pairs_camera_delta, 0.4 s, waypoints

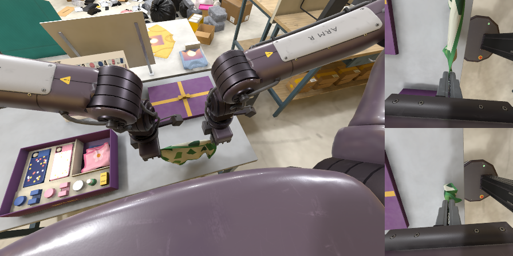R 76 38 520, 0 50 87, 26 84 -48, 2. L -122 75 485, -1 49 87, 26 84 -47, 2. Base. Head -14 60. Camera 692, 0 -50 -87

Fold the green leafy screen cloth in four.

R: position x=-3 y=+3 z=+31 rotation rx=-0.1 ry=+0.0 rz=-0.1 grip=-2 | L: position x=-3 y=+6 z=+29 rotation rx=-0.4 ry=+0.2 rz=-0.3 grip=-1 | base forward=+0 left=+0 turn_left=+0.0 | head pan=-0.7 tilt=-0.3
